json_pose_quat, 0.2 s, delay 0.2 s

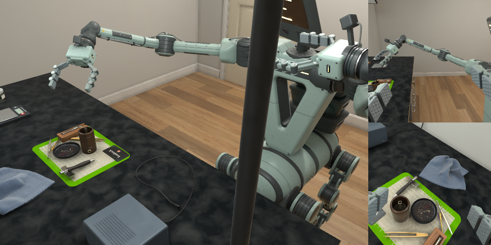R 717 -464 204, 69 45 -57, 55 -84 1, 116. L 422 121 403, -11 -99 -7, -96 9 25, 116. Camera 1125 486 644, -60 -61 -51, -71 70 -1
{"right": {"position": [0.717, -0.464, 0.204], "rotation": [0.130, -0.849, -0.255, -0.444], "gripper": 0.116}, "left": {"position": [0.422, 0.121, 0.403], "rotation": [0.561, 0.552, -0.479, 0.388], "gripper": 0.116}}

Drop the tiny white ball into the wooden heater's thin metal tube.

{"right": {"position": [0.726, -0.462, 0.187], "rotation": [0.132, -0.856, -0.275, -0.417], "gripper": 0.076}}
